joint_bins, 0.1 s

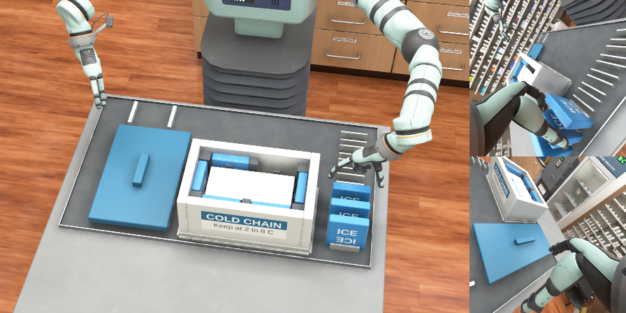R joints 62 103 -54 117 114 -56 23, 454 -347 203, 0 0 -100, 90 43 0, 81, tips 13 -16 101, 17 93 103, 3 95 103. L joints 73 59 -55 54 146 -101 -59, 589 321 139, 17 5 -98, 11 99 7, 64, tips 8 5 104, 16 -29 61, 4 -113 98. Torso joints 277. Base. Camera 1768 199 1579, -64 -10 -76, -15 99 0

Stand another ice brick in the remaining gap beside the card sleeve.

128 128 128 128 128 128 128 255 128 128 128 128 128 128 128 128 128 125 127 129 127 126 130 125 200 128 128 128 128 128 128 128 128 128 128 128 128 128
